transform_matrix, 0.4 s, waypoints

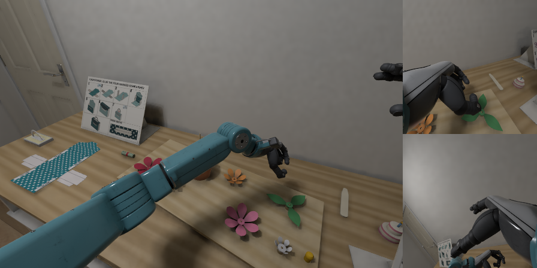R 502 -210 457, 26 97 -3, 94 -24 23, 96, tips 15 -12 123, 21 106 124, 4 106 125. L 613 -142 163, -19 -64 -74, -95 31 -2, 18, tips 17 -24 107, 17 -70 108, 6 -44 75. Base. Camera 168 20 550, 82 19 -54, 22 -97 0
right matrix: -0.217 0.941 0.258 0.502 0.086 -0.245 0.966 -0.210 0.972 0.232 -0.028 0.457; gripper: 0.096; thumb: 0.015 -0.012 0.123; index: 0.021 0.106 0.124; middle: 0.004 0.106 0.125
left matrix: -0.240 -0.951 -0.193 0.613 -0.702 0.308 -0.642 -0.142 0.670 -0.018 -0.742 0.163; gripper: 0.018; thumb: 0.017 -0.024 0.107; index: 0.017 -0.070 0.108; middle: 0.006 -0.044 0.075
base: 0.000 0.000 0.000

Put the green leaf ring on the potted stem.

right matrix: -0.218 0.941 0.258 0.502 0.086 -0.245 0.966 -0.211 0.972 0.232 -0.027 0.457
left matrix: -0.257 -0.941 -0.221 0.611 -0.722 0.339 -0.603 -0.146 0.642 0.005 -0.766 0.084; gripper: 0.019; index: 0.017 -0.071 0.108; middle: 0.006 -0.044 0.074
